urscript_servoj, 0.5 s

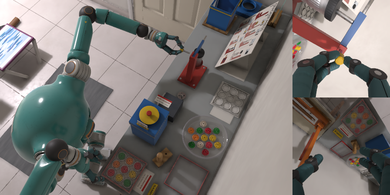R joints 39 129 48 125 -46 95 130, 298 -228 384, 43 -1 -90, -39 90 -19, 70, tips 0 -44 146, 12 43 146, -12 43 146. L joints 140 122 -132 105 46 24 -106, 573 457 259, 92 -40 -2, 21 43 88, 5, tips 0 11 144, 12 -11 146, -12 -10 146. Torso joints 396. Base. Camera 530 -414 1440, -8 43 -90, 99 13 -2
servoj([0.6750, 2.2485, 0.8385, 2.1756, -0.7973, 1.6611, 2.2622]) # right
rq_move(114) # right
set_thumb([0.000, -0.044, 0.146]) # right
set_index([0.012, 0.043, 0.146]) # right
set_middle([-0.012, 0.043, 0.146]) # right
servoj([2.4370, 2.1378, -2.3118, 1.8328, 0.8088, 0.4121, -1.8451]) # left
rq_move(245) # left
set_thumb([0.000, 0.011, 0.144]) # left
set_index([0.012, -0.011, 0.146]) # left
set_middle([-0.012, -0.010, 0.146]) # left
set_torso([0.396])
set_base([0.000, 0.000, 0.0000])

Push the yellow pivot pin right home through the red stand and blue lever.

rq_move(113) # right
set_index([0.012, 0.042, 0.147]) # right
set_middle([-0.012, 0.042, 0.147]) # right
servoj([2.4288, 2.1216, -2.3144, 1.8227, 0.8137, 0.4259, -1.8211]) # left
rq_move(255) # left
set_thumb([0.000, -0.014, 0.130]) # left
set_index([0.012, 0.011, 0.135]) # left
set_middle([-0.012, 0.013, 0.134]) # left
